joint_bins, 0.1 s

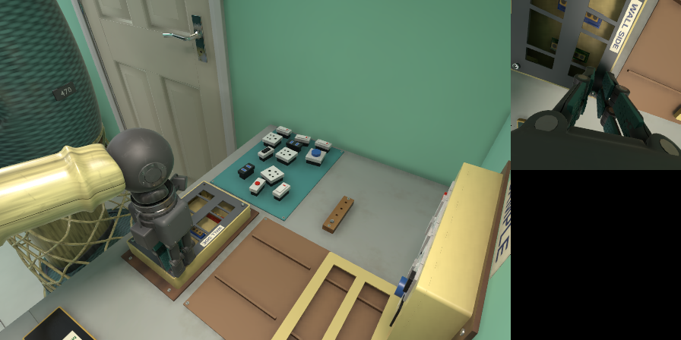R joints 95 57 80 118 -90 -82 -20, 651 -238 841, 1 2 -100, 99 -16 0, 16. Torso joints 565. Camera 924 -485 1321, -31 70 -64, 93 37 -4

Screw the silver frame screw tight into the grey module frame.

128 129 128 129 128 128 90 35 129
